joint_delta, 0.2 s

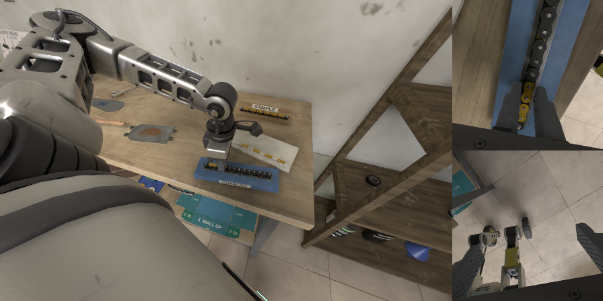R joints -25 127 36 114 -57 82 -140, 373 -279 235, 0 0 -100, 0 -100 0, 110. L joints 107 64 -122 131 -96 73 4, 322 240 47, 0 0 -100, -89 -46 0, 16. Torso joints 436. Base. Head 39 48. Camera 102 49 428, 53 42 -74, 62 -78 0

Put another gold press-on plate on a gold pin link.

L501501501501501501500510 B500500500
